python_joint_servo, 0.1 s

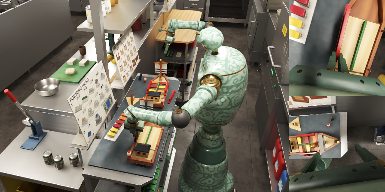R joints 146 77 -126 113 132 -104 55, 428 -400 1178, 25 4 -97, 18 -98 0, 110. L joints 93 72 -102 93 126 -86 -47, 443 411 980, 0 -22 -98, -100 -1 0, 9. Torso joints 383. Base. Camera 67 1542 2081, 22 -79 -57, -97 -26 -2
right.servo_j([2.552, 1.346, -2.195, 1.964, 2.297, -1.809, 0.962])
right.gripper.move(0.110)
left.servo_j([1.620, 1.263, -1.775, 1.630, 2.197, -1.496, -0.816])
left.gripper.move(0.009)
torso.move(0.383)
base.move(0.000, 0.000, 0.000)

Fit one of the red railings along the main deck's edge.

right.servo_j([2.551, 1.343, -2.195, 1.962, 2.297, -1.807, 0.961])
left.servo_j([1.608, 1.256, -1.778, 1.624, 2.182, -1.483, -0.820])
left.gripper.move(0.000)
